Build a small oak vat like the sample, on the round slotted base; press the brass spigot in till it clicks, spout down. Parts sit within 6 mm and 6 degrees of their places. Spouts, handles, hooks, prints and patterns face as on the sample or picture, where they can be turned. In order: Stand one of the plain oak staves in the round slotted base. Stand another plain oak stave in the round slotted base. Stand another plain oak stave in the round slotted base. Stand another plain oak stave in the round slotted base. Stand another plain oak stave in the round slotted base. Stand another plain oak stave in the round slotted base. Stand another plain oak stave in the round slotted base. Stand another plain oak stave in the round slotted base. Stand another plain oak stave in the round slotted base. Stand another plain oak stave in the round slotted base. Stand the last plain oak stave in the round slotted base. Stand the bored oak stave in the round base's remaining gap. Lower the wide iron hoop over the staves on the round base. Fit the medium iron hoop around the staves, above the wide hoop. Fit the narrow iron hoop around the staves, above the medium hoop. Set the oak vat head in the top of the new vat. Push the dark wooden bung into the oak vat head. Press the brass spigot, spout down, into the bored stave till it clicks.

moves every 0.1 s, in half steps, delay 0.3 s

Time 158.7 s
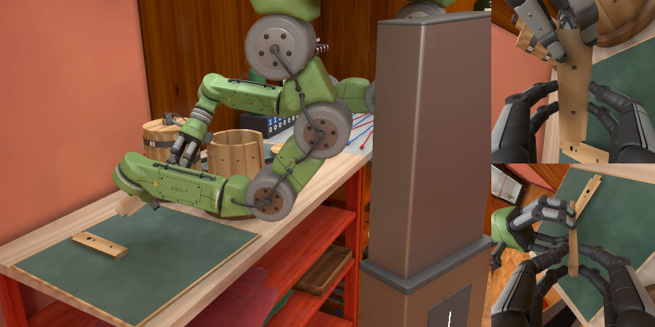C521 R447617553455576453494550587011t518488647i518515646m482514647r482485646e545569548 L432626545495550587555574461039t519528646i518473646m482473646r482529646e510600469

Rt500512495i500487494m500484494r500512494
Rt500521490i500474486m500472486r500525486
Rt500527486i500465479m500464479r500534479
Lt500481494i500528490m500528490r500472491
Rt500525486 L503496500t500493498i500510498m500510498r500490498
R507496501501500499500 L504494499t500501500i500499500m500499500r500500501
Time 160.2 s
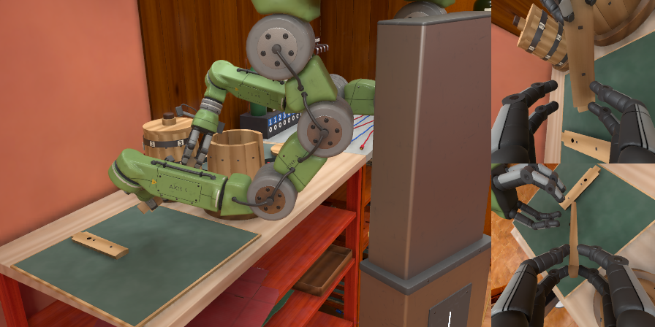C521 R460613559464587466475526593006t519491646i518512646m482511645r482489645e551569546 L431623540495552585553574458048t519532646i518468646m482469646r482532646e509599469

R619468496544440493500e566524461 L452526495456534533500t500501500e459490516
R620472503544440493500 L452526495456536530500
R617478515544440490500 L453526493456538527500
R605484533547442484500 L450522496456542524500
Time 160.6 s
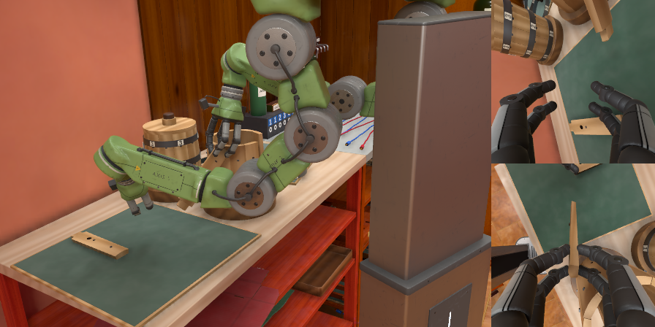C521 R481607562476596484442499581006t519491646i518512646m482511645r482489645e562570540 L423628538496570572529569434051t519533646i518466646m482466646r482534646e498598472

R589494552548444480500 L452528497456544521500
R573500574548446474500 L449528497458544517500
R560506590546450470500 L450528496458544514500
R546508596545454466500 L450528496458546512500
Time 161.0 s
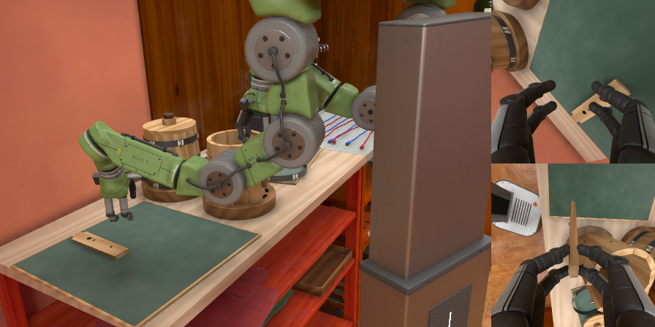C521 R504603566483598508414482547006t519491646i518512646m482511645r482489645e577576532 L412635536498588548495548413052t519534646i518466646m482466646r482534646e485594479

R533508592539460466500 L453526496460546509500
R512506568528470472500e483516511 L462522496466538506500
R490506544518482481500e482498507 L473518496475530503500
R470504524510490490500 L484514496484518502500
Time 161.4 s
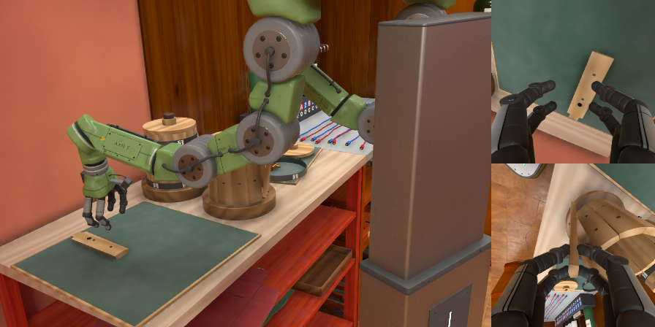C521 R516603583494593535401490509006t519491646i518512646m482511645r482489645e579586532 L402641535500598521462519410052t519534646i518466646m482466646r482534646e471587489

R459504516 L496514496490510501500
R463500509 L499510499
R476504504 L503510500
L503504500
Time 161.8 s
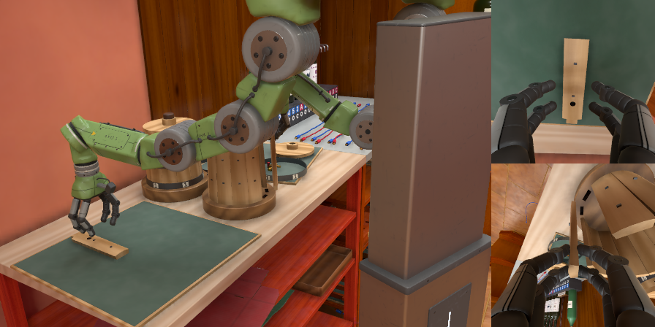C521 R515605595501588548400505493006t519491646i518512646m482511645r482489645e575588534 L395646534501600502442502419052t519534646i518466646m482466646r482534646e463581496

R500498500
hold
Rt499524487i501465479m501465479
hold
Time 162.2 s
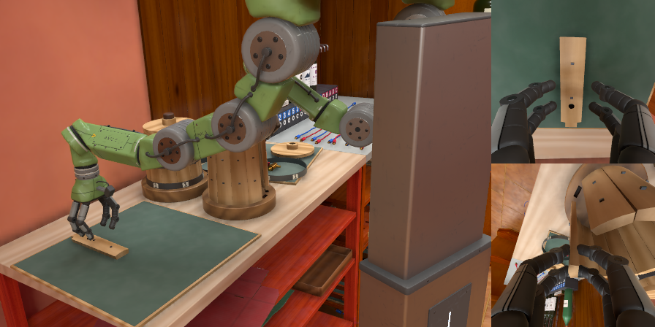C521 R509606596501588548400505493006t519491646i518512646m482511645r482489645e570587536 L394648534500600500440500420052t519534646i518466646m482466646r482534646e462581497

hold
R501500499
R501500499
hold
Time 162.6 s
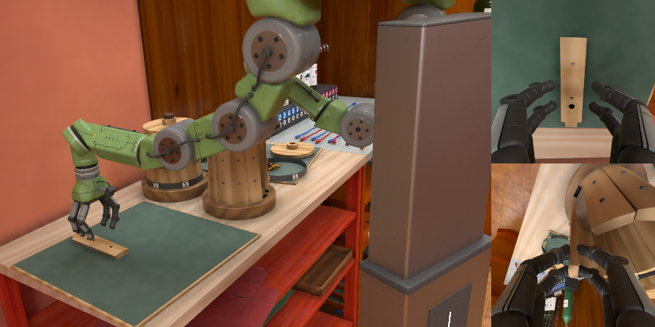C521 R509605596501588548400505493006t518491646i518512646m482511645r482489645e570587536 L394648534500600500441500420052t519534646i518466646m482466646r482534646e462581497

hold
R503504508 L503512500
R503510517499498499500 L503530500
R503516514 L504542501
R501520504 L501542501
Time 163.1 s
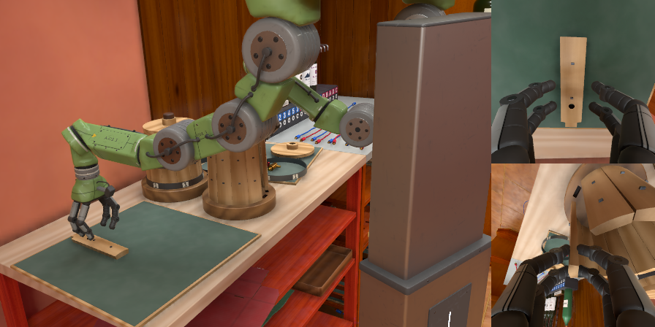C521 R508606596501588548400505493006t518491646i518512646m482511645r482489645e570587536 L394648534500600500441500420052t519534646i518466646m482466646r482534646e462581497

R501524499 L503534500501500501500
R503526497 L504524499
R504532499 L504512499
R506534500
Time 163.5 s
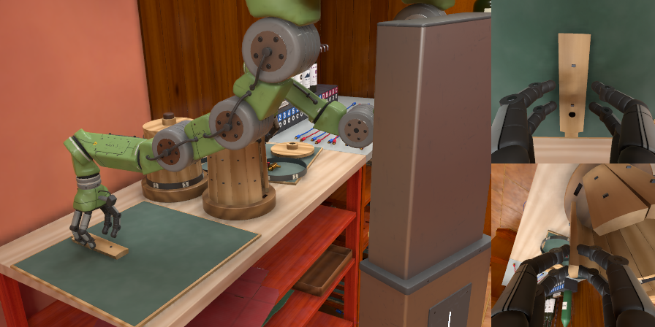C521 R508609599501588547400506492006t518491646i518512646m482511645r482489645e570588537 L394656534500600500441500420052t519534646i518466646m482466646r482534646e461582497

R504524501
hold
Lt500500501
hold
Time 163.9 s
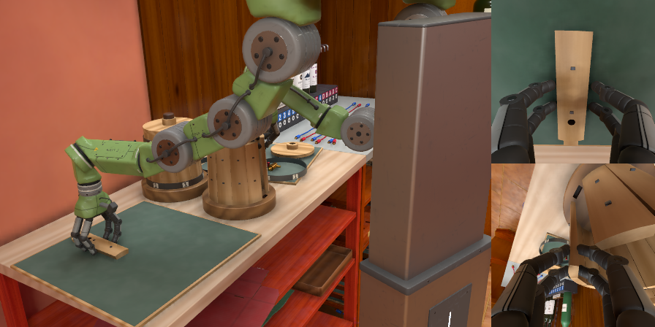C521 R508613598501588548400505492006t518491646i518512646m482511645r482489645e571590537 L394659534500600500441500420052t519534646i518466646m482466646r482534646e461583497

Rt500518491i500473486m500472485r500525487 Lt500498500i500502500m500502500r500498500
Rt500506497i500490496m500490496r500509496 Lt500495500i500505500m500504500r500495500
R503512500t500499500i500501500m500500501r500499500 Lt500495500m500504500
R503510500t500499500m500501500 Lt500495500i500504500m500504500
R503506500500500500500t500499500i500502500m500502500r500499500 L503498500t500495500i500504500m500504500r500495500
R503502500t500498500i500502500m500502500r500499500 Lt499500500i500500501m500499500
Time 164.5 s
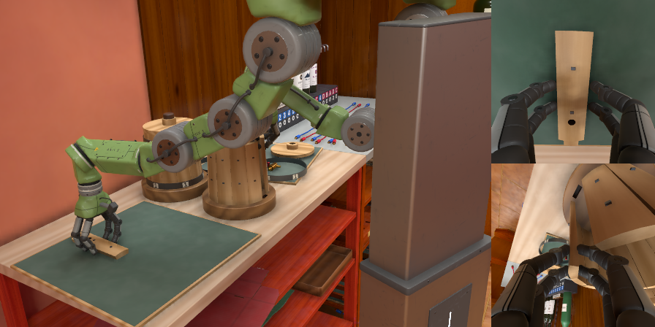C521 R508613598501588548400505492007t518489646i518513646m482512646r482488646e571590537 L394659534500600500441500420047t519531646i518468646m482468646r482533646e461583497

R503494497t500493500i500505500m500505500r500495500 Lt500501500i500499500r500499500
R503480497t500488500i500510500m500510500r500489500 L503498500t500490497i500514497m500514497r500487497
R503464497t500490500i500508500m500508500r500491500 L503496500t500478493i500528491m500529491r500473491
R499454496499504504500t500495500i500504500 L503490500t500472489i500538484m500538484r500462484
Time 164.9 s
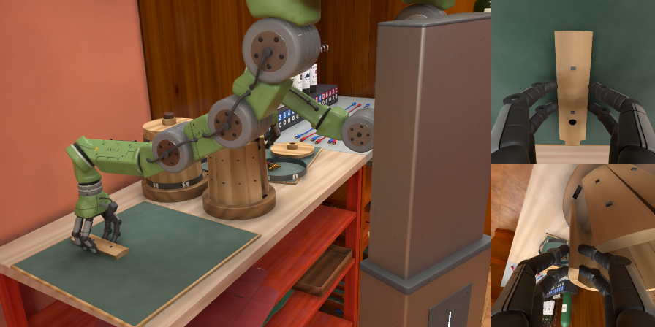C521 R508614599501588548400506492013t518487646i518515646m482515646r482486646e571590536 L394659534500600500441500420044t518530647i518470647m482469646r482530647e461583497

R496448490494510511500i500501501r500498501 L501480499
R487450470485526527500 L504464499
R478454453475544543500 L506452500503498500500m500536485r500465485
R468456438464558551500 L516448501507492501500
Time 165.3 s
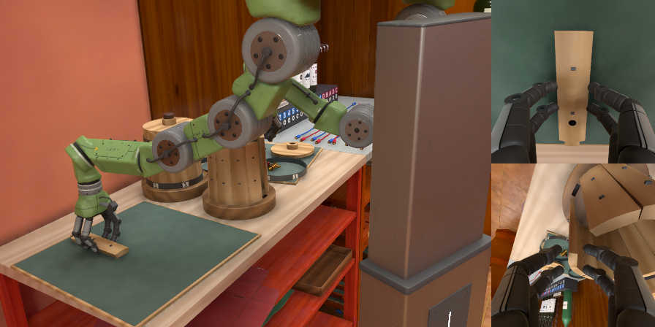C521 R508607598500588547400504494031t518476646i518523646m482523646r482477646e570587537 L394658534500600500441500420039t518527646i518472646m482472646r482528646e461583497

R459456431455566554500 L523448503514484500500
R444466431449572554500 L538444504521474498500
R433482437442572553500e494488509 L548434505530464498500
R420500444437570550500e490508513 L557428508535458496500e556526457
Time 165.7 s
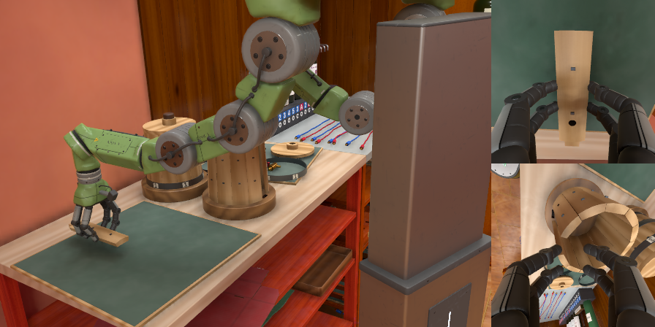C521 R501597587486594532407477528031t518476646i518523647m482523646r482476647e570579537 L396649535499600504444502418039t518526646i518472646m482472646r482528646e463583496

R412514447432568549500e492520511 L559424508540458491500e556524457
R406528450428566544500 L561424510541458487500e553520460
R402532448425564539500 L562422511541458484500
R406532444420560533500 L561424510539458483500
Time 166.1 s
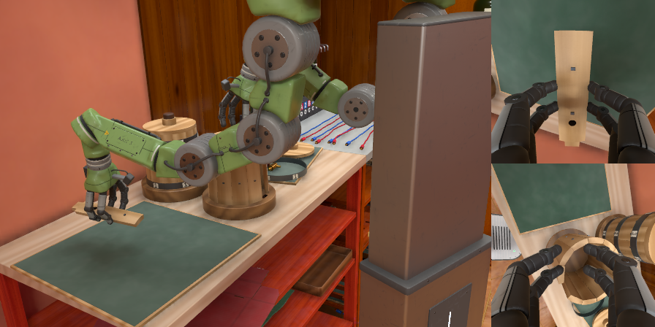C521 R486595574462592506445472578031t518476646i518523647m482523646r482476647e569575538 L405636536497597524466522409039t519526646i518472646m482472646r482528646e474588488

R412530438417556527500 L561426510539462480500
R418524435417552522500 L557430508538466479500
R427516437421544515500 L548440508532472479500
R447510451438532509500 L534456505524480484500
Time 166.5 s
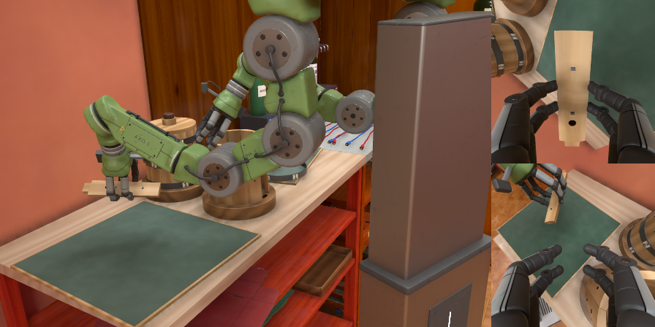C521 R465601562439577482488513598031t518476646i518523647m482523646r482476647e568579539 L417620539495587549496549413039t519526646i518472646m482472646r482528646e486591480

R467504468458520506500 L521474504515488490500
R484504485477510503500 L511486503
hold
hold
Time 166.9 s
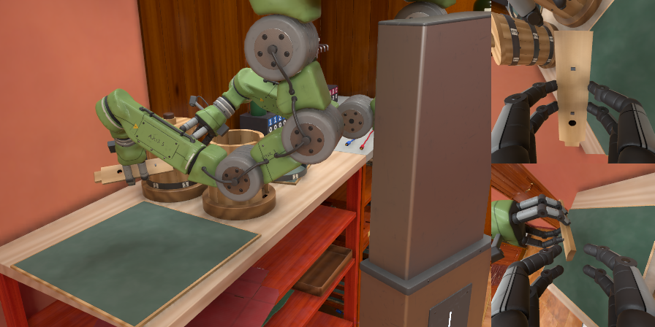C521 R451603550426559467511559580031t518476646i518523647m482523646r482476647e566582538 L425609541494576565518565426039t519526646i518472646m482472646r482528646e495591475

hold
R496502496500498500500t500502500i500497500m500498500r500503500 L504498499
R487506490t500505500i500494500m500496500r500505500
R479510487497498500500r500505500
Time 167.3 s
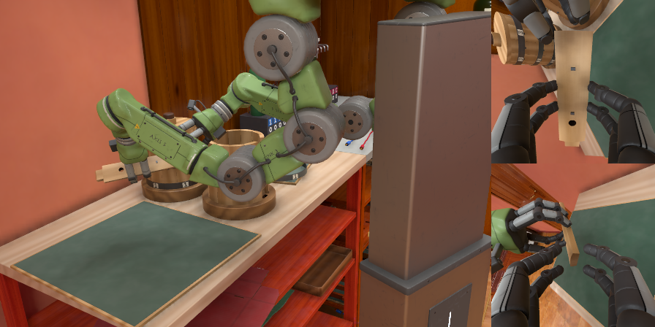C521 R450603549425556465513564576031t518476646i518523647m482523646r482476647e566582538 L426608541495575566520566427039t519526646i518472646m482472646r482528646e496591475

R477514486t500504501i500494500m500496501r500505500
R483512492t500504501i500494500m500496501r500505500
R493506496t500505500i500494500m500496500r500505500
R500502497t500506500i500494500m500494500r500505500
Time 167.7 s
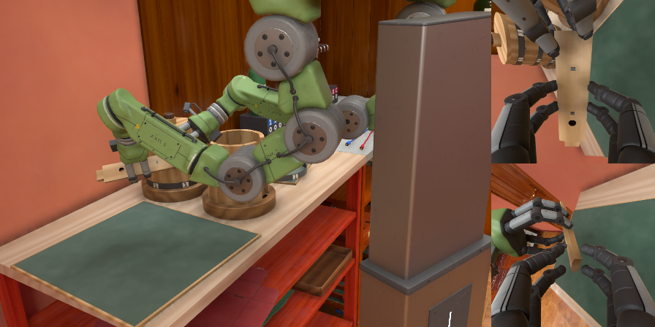C521 R446605547426556463512565575022t518481646i518518647m482520646r482481647e563582539 L426608541495575566519566427039t519526646i518472646m482472646r482528646e496591475

Rt500506500i500499500m500494500r500505500
Rt500506500m500495500r500506500
Rt500502499i500496498m500498499r500502499
Rt500511495i500480492m500484493r500515493
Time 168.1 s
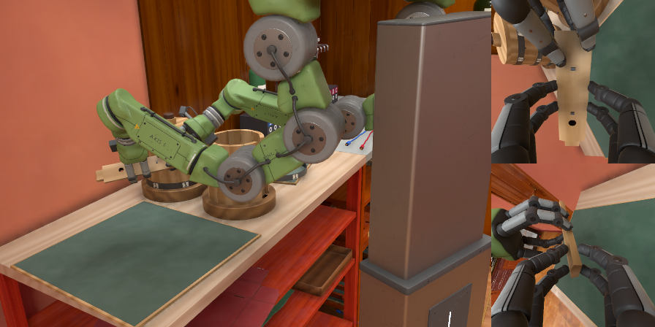C521 R444607546426556463512565575011t518487647i518514647m482515647r482486647e561582539 L426608541495575566519566427039t518527646i518472646m482472646r482528646e496591475

Rt500520489i500468483m500470484r500527485
Rt500526485i500462476m500464477r500535478
Ri500463477m500465478
Rt500524486
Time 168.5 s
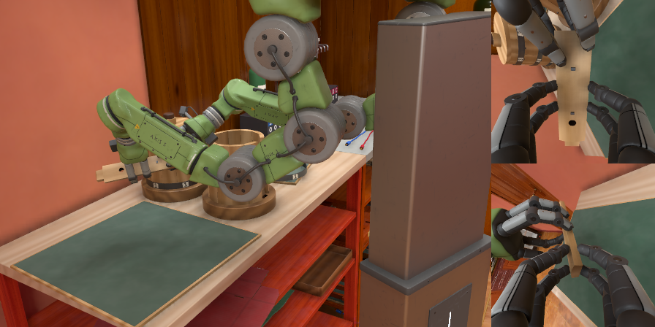C521 R444607546425556464512565575008t518489647i518513647m482513647r482489646e561582539 L426608541495575566519566427039t519526646i518472646m482472646r482528646e496591475

Rr500533479
R506498500
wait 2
R506496500 Lt500481494i500529490m500529490r500473491
R507496501503500500500 L501496499t500493499i500510498m500510498r500490498
R520494506513496499500 L503492494t500501500i500500501m500499500r500501500
R537492511527492496500 L503488489t500501500i500499500m500499500
R571488522551482491500 L500480480t500501500i500499500m500499500r500501500
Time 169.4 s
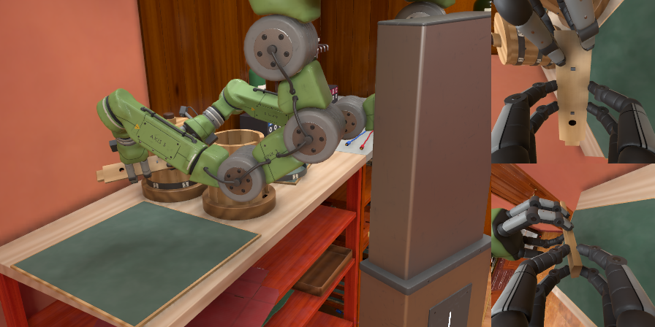C521 R444607546425556463512565575006t519490646i518512647m482512646r482489646e561582539 L426608541495575566520566427039t519527646i518472646m482472646r482528646e496591475

R598482529572472487500 L501476476497500503500t500501500i500499500m500498500r500501500
R613476528583464481500e544496476 L501488476493504507500t500505500i500496500m500496500r500504500
R620478523582460474500e541498476 L494504480486510511500
R625482519578456467500 L484522479476518519500t500504500i500497500r500503500
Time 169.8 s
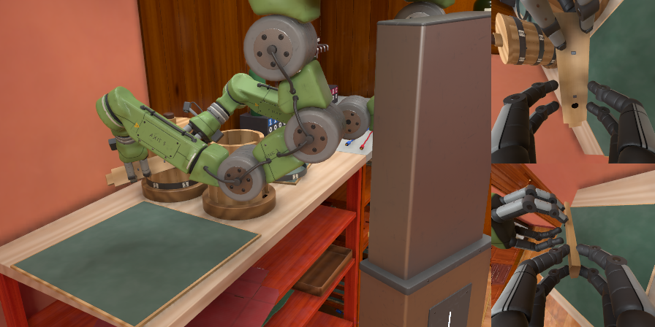C521 R451606549429564470508550586006t519490646i518512646m482511646r482489646e565582537 L426606540495575566520566427042t519528646i518470646m482470646r482530646e496591474

R625486519573452460500 L477534478469524523500
R622492522568450454500e525500480 L474542475463528526500e489500509
R616496528560448450500 L473546470459530527500
R609498543555448444500 L473546470458532526500
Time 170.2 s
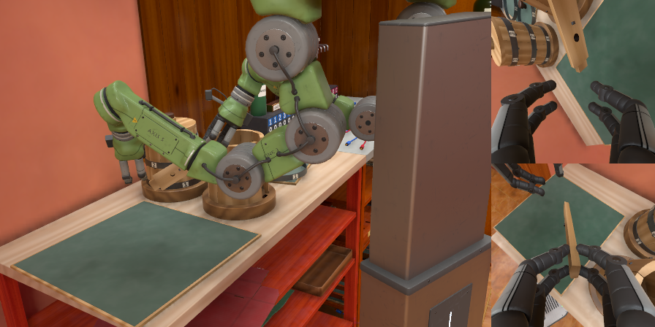C521 R475603554446584495485496599006t519490646i518512646m482511646r482489646e575581532 L424607535493580559509560420051t519533646i518467647m482467646r482533646e495590475

R602496556552448442500 L473544470458534523500
R594498573548448437500 L474544472458534517500
R584498580541450436500 L476540473460532514500
R564498575531460443500 L480534480469526512500
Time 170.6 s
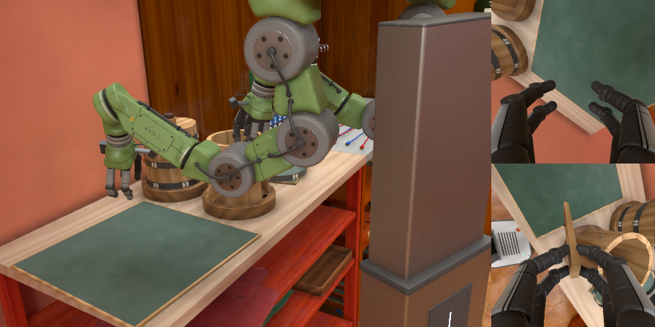C521 R499602561473594521446467578006t519490646i518512646m482511646r482489646e580581528 L418617528488592538482535408052t519534646i518466647m482466646r482534646e491590478

R543496559522470455500 L486526483476520507500
R510496544514482472500e476498510 L493520490484512504500
R482496530507492487500e469488512 L500516494
R473498519 L503512497
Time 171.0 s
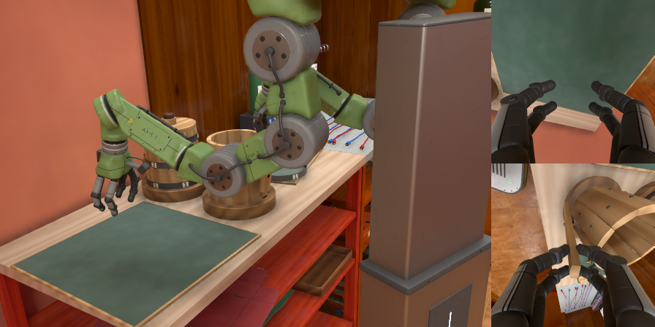C521 R516602577501590543413479545006t519490646i518512646m482511646r482489646e580582529 L413626523484598515459508409052t519534646i518466647m482466646r482534646e487592481

R479498510m500467480 L503508497
hold
R500498500
hold
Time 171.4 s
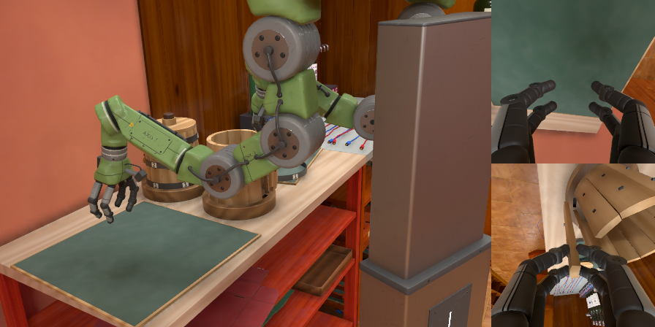C521 R514602584509587549408489537006t519490646i518512646m482511646r482489646e575581531 L411630521483598509454500411052t519534646i518466647m482466646r482534646e487593482

hold
R497500503500500503500 L503498500
R492500506
R486500509
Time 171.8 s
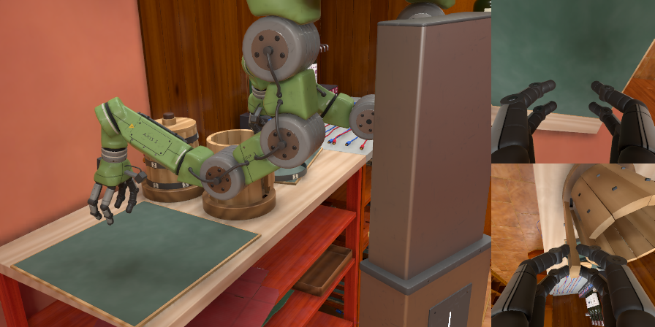C521 R513602585508587549408488537006t519490646i518512646m482511646r482489646e574581531 L411630521483598510454501411052t519534646i518466647m482466646r482534646e487593482

R483500509499500499500
R480500511496500496500
R482502510494500492500
R487508507496500493500
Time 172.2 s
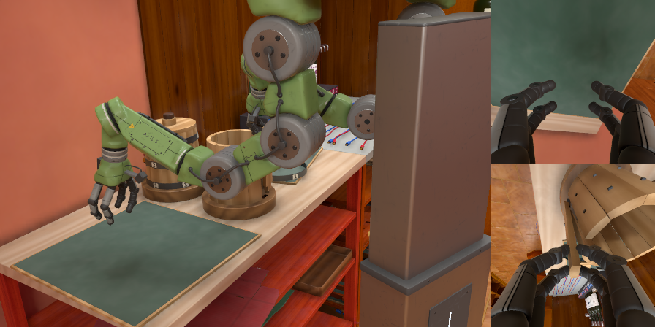C521 R511602586508587549408488537006t519490646i518512646m482511646r482489646e572581532 L411630521483598510454501411052t519534646i518466647m482466646r482534646e487593482

R494514503
R500520500499500499500
R500520500
R501528499i501465479m501467480r501534479
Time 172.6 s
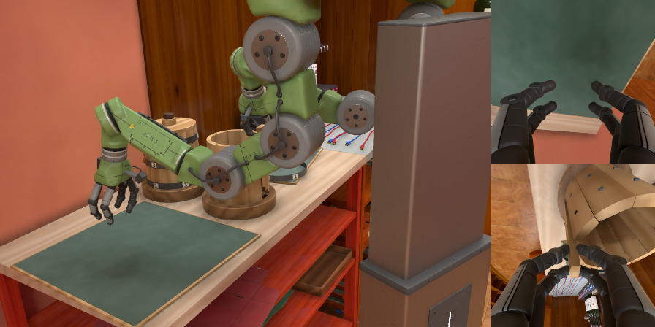C521 R507603588512588546407493537006t519490646i518512646m482511646r482489646e566578534 L411631521483598510454501411052t519534646i518466647m482466646r482534646e487593482

R503536500
R503546500
R503558500
R503560500
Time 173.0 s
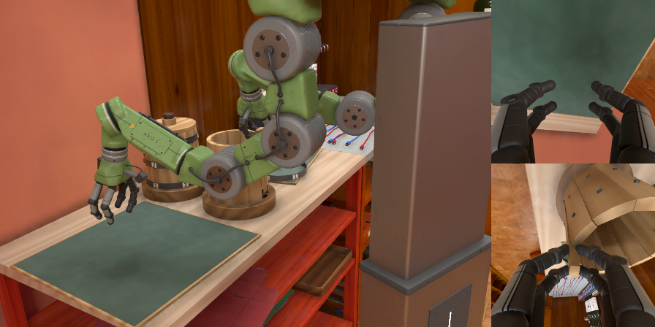C521 R506605588512588546408493538006t519489646i518511645m482511646r482489646e566579535 L412630521483598510454501411052t519534646i518466647m482466646r482534646e487593482

R501532499i500464478
R506526497
hold
hold
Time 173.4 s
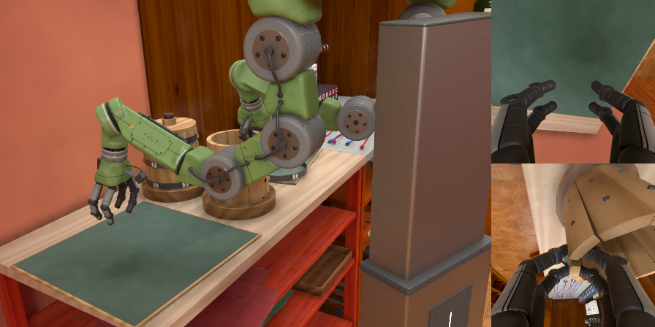C521 R506612588513588546408494538006t518489646i518511646m482511645r482489646e567582535 L411631521483598510454501411052t519534646i518466647m482466646r482534646e487593482

hold
R504514501499500499500t500519490i500472485m500474486r500527485
R504510501t500507497i500490496m500490496r500510496
R506508500t500499500i500500501m500500501r500500501
